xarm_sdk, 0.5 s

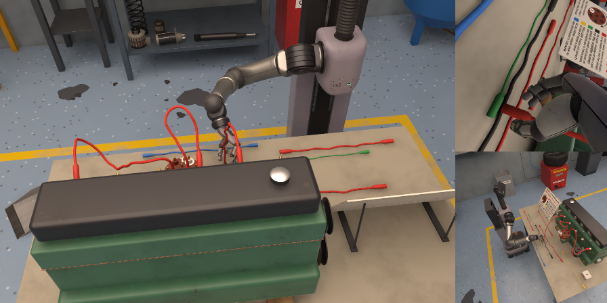R 367 -466 46, 54 -35 -77, 48 88 -7, 30, tips 12 18 105, 20 61 105, 5 61 105, -9 34 56. Base. Camera 1337 -509 1102, -69 3 -72, 9 100 -4
arm.set_servo_cartesian([367.4, -466.4, 46.4, -174.8, 39.8, 154.9])
arm.set_gripper_position(319)
arm.move_thumb(12.2, 17.9, 104.7)
arm.move_index(20.0, 60.6, 105.5)
arm.move_middle(5.3, 60.8, 105.5)
arm.move_ring(-8.5, 33.9, 55.9)
base.move(0.0, 0.0, 0.0)

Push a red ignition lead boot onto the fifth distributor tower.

arm.set_servo_cartesian([379.0, -473.4, 37.8, -174.8, 40.2, 155.1])
arm.set_gripper_position(317)
arm.move_thumb(12.3, 17.6, 104.7)
arm.move_index(20.0, 60.7, 105.4)
arm.move_middle(5.2, 60.6, 105.4)
arm.move_ring(-8.5, 34.0, 55.9)
base.move(0.1, 0.0, 0.0)
